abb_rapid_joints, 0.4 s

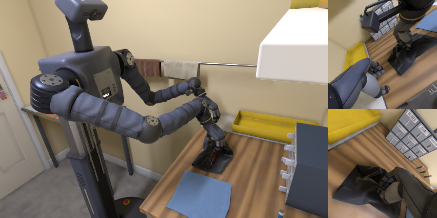R joints 63 -10 -85 61 34 -82 85, 551 133 179, -16 3 -99, 97 -20 -16, 9, tips 16 38 122, 21 60 124, 4 63 124, -12 61 122, -28 63 109. L joints 9 30 3 108 44 -80 -7, 506 298 218, -3 -10 -99, -95 31 0, 36, tips 15 -21 124, 21 -72 126, 4 -72 125, -13 -73 122, -28 -75 109. Torso joints 830. Base. Camera 608 -654 768, -32 84 -44, 95 31 -8
T_ROB_R: MoveAbsJ [62.7,-9.6,-84.8,60.8,34.0,-82.1,85.4], vmax, fine, tool0;
T_ROB_R: g_MoveTo 8.7;
T_ROB_R: Set_thumb [16.3,38.1,121.7];
T_ROB_R: Set_index [20.9,60.2,124.2];
T_ROB_R: Set_middle [4.3,63.4,124.2];
T_ROB_R: Set_ring [-12.2,60.6,121.8];
T_ROB_R: Set_little [-27.8,62.6,109.2];
T_ROB_L: MoveAbsJ [8.5,30.1,2.7,108.4,44.1,-79.9,-6.8], vmax, fine, tool0;
T_ROB_L: g_MoveTo 36.1;
T_ROB_L: Set_thumb [15.1,-21.2,124.4];
T_ROB_L: Set_index [20.7,-72.2,125.7];
T_ROB_L: Set_middle [4.0,-72.3,125.3];
T_ROB_L: Set_ring [-12.6,-73.1,121.7];
T_ROB_L: Set_little [-27.8,-74.7,109.3];
Set_torso [829.9];
Set_base [0.0,0.0,0.0];

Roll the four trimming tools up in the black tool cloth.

T_ROB_R: MoveAbsJ [62.9,-9.3,-84.2,60.7,34.7,-82.0,84.7], vmax, fine, tool0;
T_ROB_R: g_MoveTo 0.9;
T_ROB_R: Set_thumb [16.3,41.6,121.7];
T_ROB_R: Set_index [20.9,55.7,123.3];
T_ROB_R: Set_middle [4.3,59.1,124.3];
T_ROB_R: Set_ring [-12.2,57.4,121.8];
T_ROB_R: Set_little [-27.8,59.4,109.2];
T_ROB_L: g_MoveTo 35.7;
T_ROB_L: Set_thumb [14.7,-21.7,124.8];
T_ROB_L: Set_index [20.7,-72.4,125.9];
T_ROB_L: Set_middle [4.0,-72.9,124.7];
T_ROB_L: Set_ring [-12.6,-73.0,121.7];
T_ROB_L: Set_little [-27.7,-74.6,109.4];
